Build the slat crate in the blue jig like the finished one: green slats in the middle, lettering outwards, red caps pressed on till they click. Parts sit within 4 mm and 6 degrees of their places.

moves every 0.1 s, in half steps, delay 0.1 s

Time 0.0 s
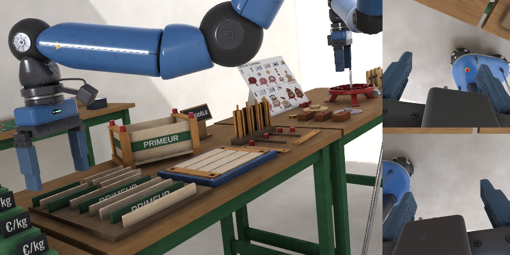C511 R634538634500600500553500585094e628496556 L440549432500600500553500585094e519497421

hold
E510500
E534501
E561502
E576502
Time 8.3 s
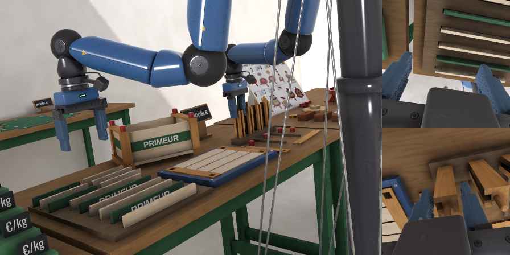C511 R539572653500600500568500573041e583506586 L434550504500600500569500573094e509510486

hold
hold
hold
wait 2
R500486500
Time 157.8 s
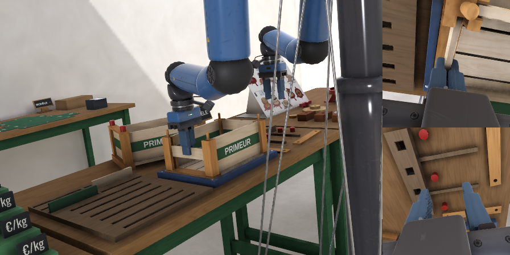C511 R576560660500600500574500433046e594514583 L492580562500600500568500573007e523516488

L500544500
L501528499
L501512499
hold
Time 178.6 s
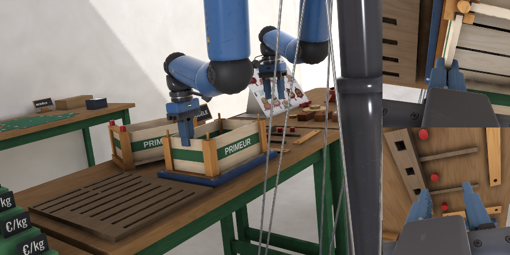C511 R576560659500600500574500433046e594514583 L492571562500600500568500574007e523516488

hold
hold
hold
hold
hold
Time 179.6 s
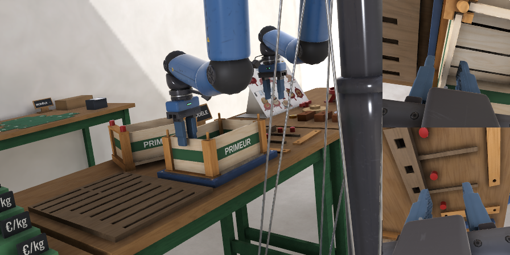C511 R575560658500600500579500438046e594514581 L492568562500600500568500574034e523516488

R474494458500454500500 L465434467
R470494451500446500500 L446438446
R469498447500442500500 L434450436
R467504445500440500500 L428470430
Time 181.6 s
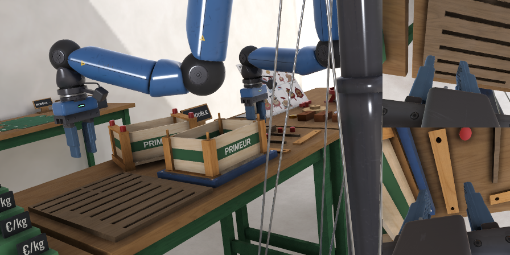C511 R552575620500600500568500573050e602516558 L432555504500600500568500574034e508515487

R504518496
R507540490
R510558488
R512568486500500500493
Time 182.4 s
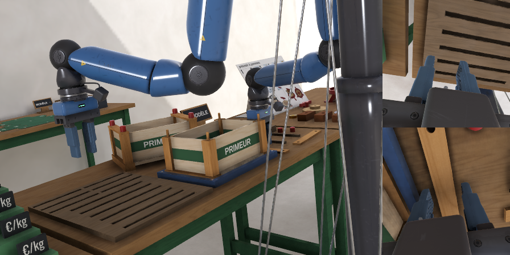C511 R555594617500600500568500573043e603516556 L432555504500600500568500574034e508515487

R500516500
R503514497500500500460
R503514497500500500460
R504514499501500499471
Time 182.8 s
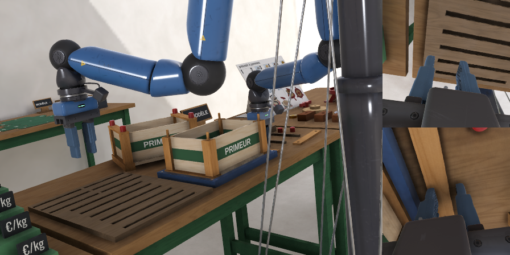C511 R555596617499600500568501573015e603516556 L432556503500600500568500574034e508515487

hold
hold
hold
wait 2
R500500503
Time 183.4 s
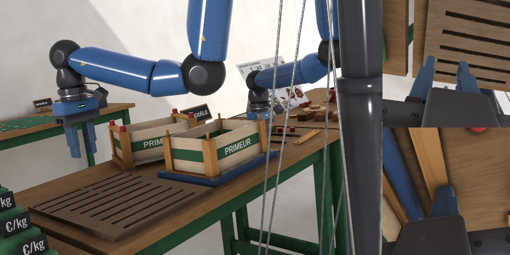C511 R555596617500600500568500573000e603516556 L432556503500600500568500574034e508515487

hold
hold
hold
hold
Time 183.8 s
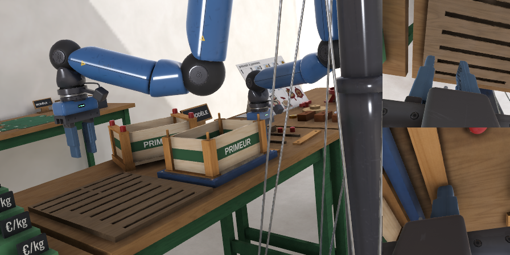C511 R555596617500600500568500573000e603516556 L432555504500600500568500574034e508515487

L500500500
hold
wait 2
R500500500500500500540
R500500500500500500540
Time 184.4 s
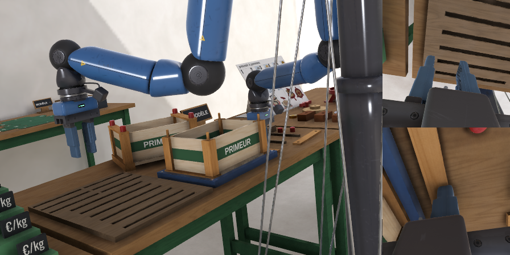C511 R555596617500600500568500573000e603516556 L432556504500600500568500574034e508515487

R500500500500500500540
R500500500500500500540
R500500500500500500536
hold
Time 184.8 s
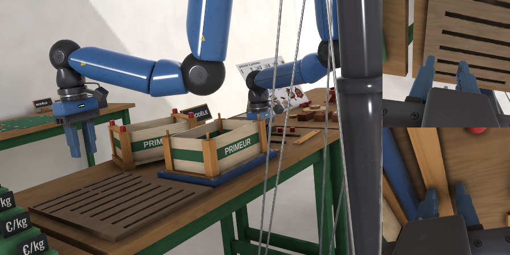C511 R555596617500600500568500573042e603516556 L432556504500600500568500574034e508515487

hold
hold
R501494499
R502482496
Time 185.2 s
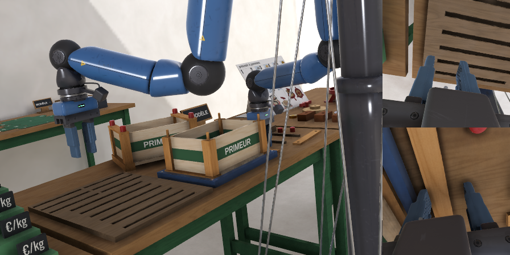C511 R555595617500600500568500573049e603516556 L432556504500600500568500574034e508515487

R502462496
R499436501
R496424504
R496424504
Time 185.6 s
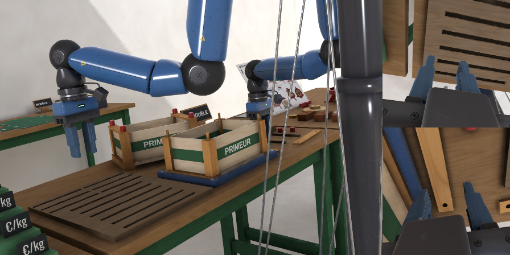C511 R555582617500600500568500573049e604516555 L432556504500600500568500574034e508515487

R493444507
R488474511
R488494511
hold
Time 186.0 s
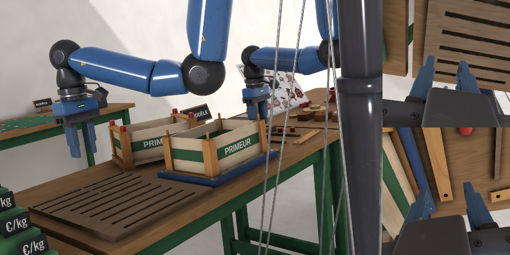C511 R552575619500600500568500573049e603516557 L432556504500600500568500574034e508515487

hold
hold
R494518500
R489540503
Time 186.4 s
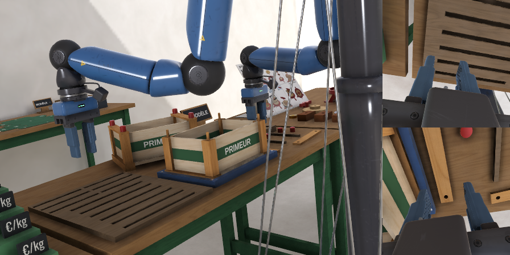C511 R552577619500600500568500573049e602516557 L432555504500600500568500574034e508515487

R481558507
R477568508500502500494
R482564504
R489552503
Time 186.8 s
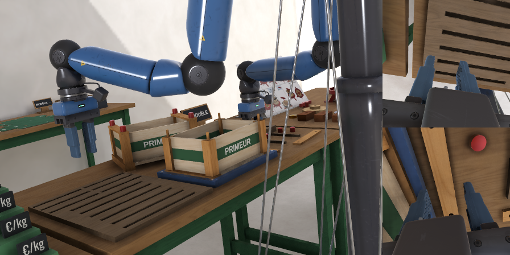C511 R548591620500600500569500573047e599517561 L432556504500600500568500574034e508515487

R493540501
R499530499
R500514500
hold
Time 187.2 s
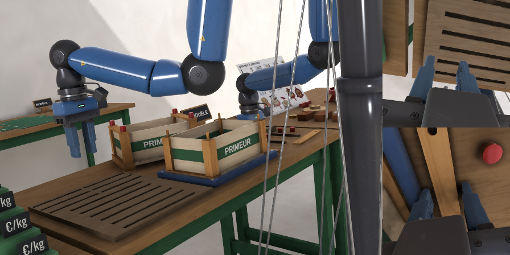C511 R547597621500600500569500573043e597516563 L432556504500600500568500574034e508515487

R500500500
R501500499500500500460
R501500499500500500460
R500498500500500500460
hold
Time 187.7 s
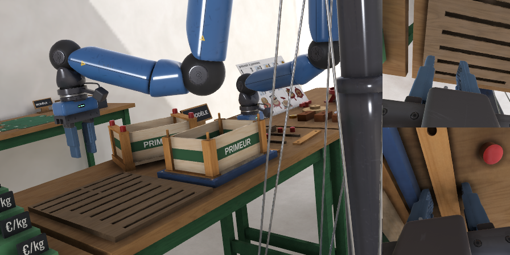C511 R547597621500600500569500573039e598516563 L432556504500600500568500574034e508515487

R500500500500500500461
R500500500
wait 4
R500480500
R500458500
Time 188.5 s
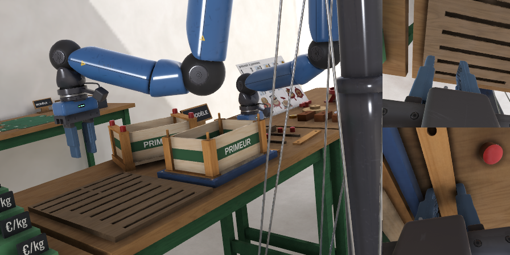C511 R547597621500600500569500573029e598517562 L432556504500600500568500574034e508515487

R500436500
R500418500
R501406499
R501400499
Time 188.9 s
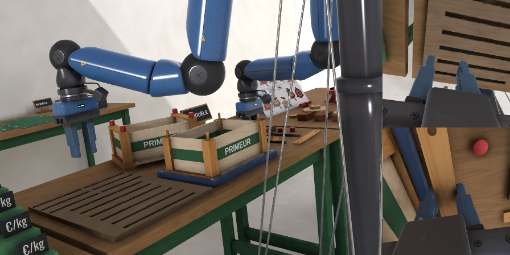C511 R547581621500600500569500573029e600517560 L432556504500600500568500574034e508515487

R500398500
R494402497
R477430475
R455462452
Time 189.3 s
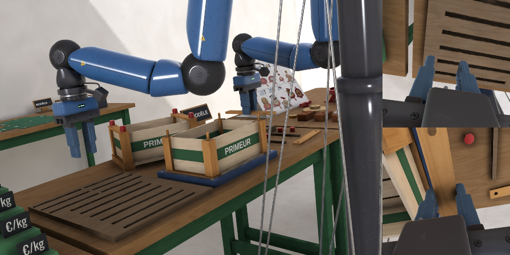C511 R546559620500600501569500573029e599517561 L432556504500600500568500574034e508515487

R438484435
R431494425
R430500423
R430500423
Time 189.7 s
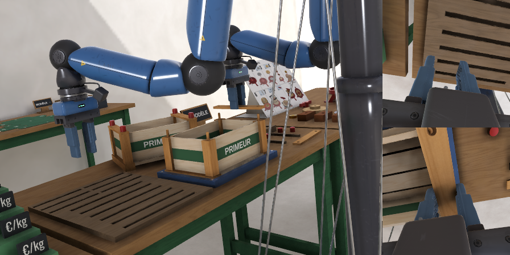C511 R532556605501600501569499573029e597516562 L432556504500600500568500574034e508515487

R430500423499498501500
R430500423
R427500423
R427500423
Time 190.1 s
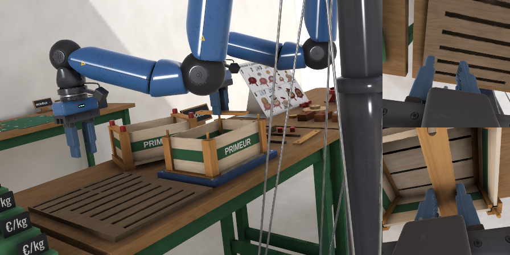C511 R517556588500600501568499573029e589516564 L432556504500600500568500574034e508515487

R428500422
R430500423
R431500428
R438502435
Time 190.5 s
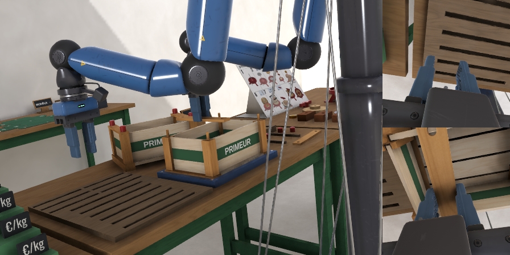C511 R501556571500600501568499573029e577514563 L432556504500600500568500574034e508515487

R456508454
R475514474
R490510490
R497502497
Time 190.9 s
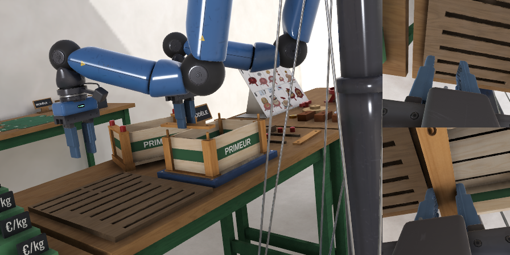C511 R493559562500600500568500573029e572512561 L432556504500600500568500574034e508515487

hold
hold
R500502500
R500506497
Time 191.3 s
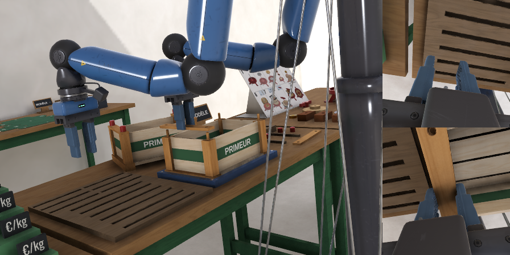C511 R493559562500600500568500573029e572512561 L432556504500600500568500574034e508515487

R500508497
R501510499
R501510499
R500510500
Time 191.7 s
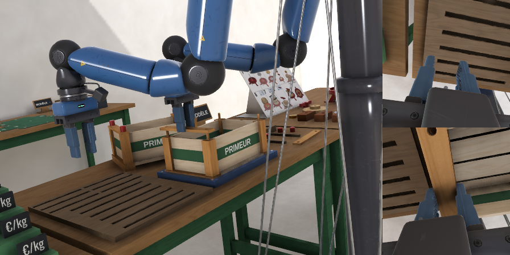C511 R493561561500600500568500573029e572512561 L432556504500600500568500574034e508515487

R500510500
R500510500
R500510500
R500510500
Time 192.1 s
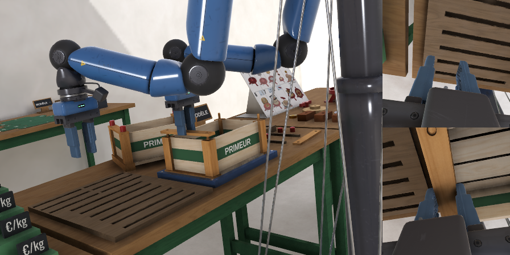C511 R493563561500600500568500573029e572512561 L432556504500600500568500574034e508515487

R500512500
R500510500
R500506500
hold
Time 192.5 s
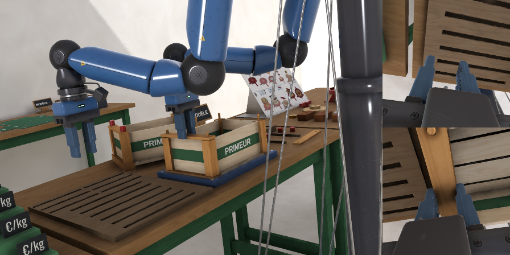C511 R492565561500600500568500573029e572512561 L432556504500600500568500574034e508515487

hold
R501500499500500500521
hold
hold
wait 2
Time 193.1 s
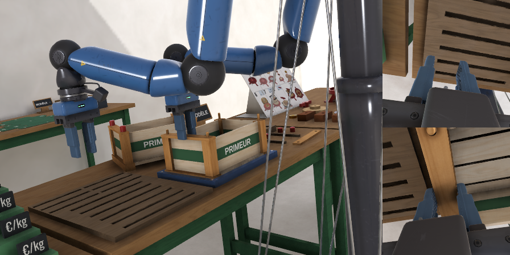C511 R493566561500600500568500573046e572512561 L432556504500600500568500574034e508515487

hold
R501496501
R501476501
R506456506500502500500
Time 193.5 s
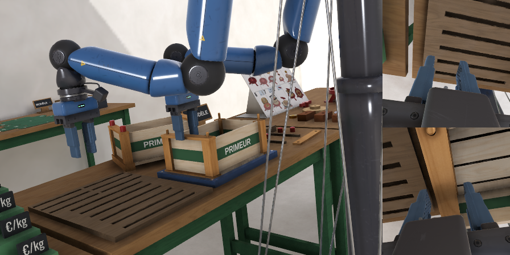C511 R493564561500600500568500573050e572512561 L432556504500600500568500574034e508515487

R535464528500514500500
R569482553500526500500
R586492564500532500500
R589496567500534500500
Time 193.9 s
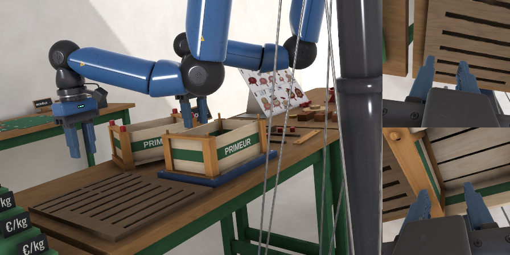C511 R505558571499600500579501561050e583515563 L432556504500600500568500574034e508515487

R590498569501534499500
R587496569501534499500
R586496567501534499500
R586498567501534499500
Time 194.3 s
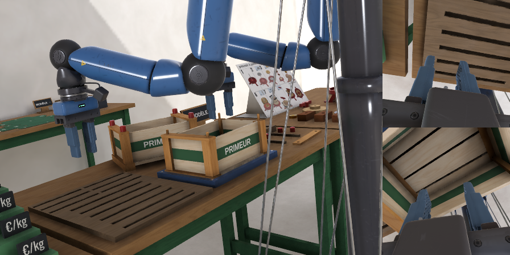C511 R522557584499600500591501541050e595516562 L432555504500600500568500574034e508515487

R587500569500534500500
R589502570500534500500
R590508569500534497500
R587512569500534497500
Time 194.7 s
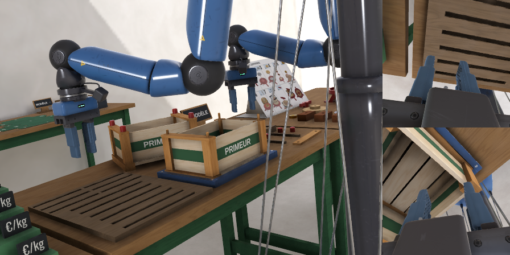C511 R544558601499600499599501513050e607516555 L432555504500600500568500574034e508515487

R585516569501534499500
R586520567503534497500
R586526567503534497500
R586528567501532499500
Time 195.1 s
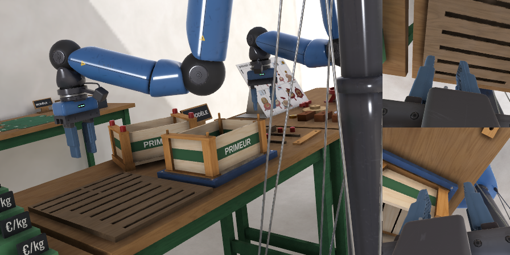C511 R563562616500600499599500486050e606516550 L432556504500600500568500574034e508515487

R586530567501532499500
R585530569501532499500
R585530569501532499500
R585528569501534499500
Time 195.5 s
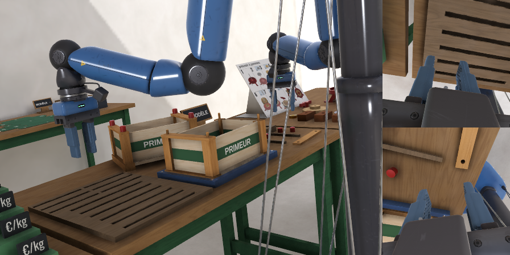C511 R580568629499600499594500465050e602516552 L432556504500600500568500574034e508515487

R582528566501532499500
R576526560501528499500
R560520548500522497500
R540512534500516497500
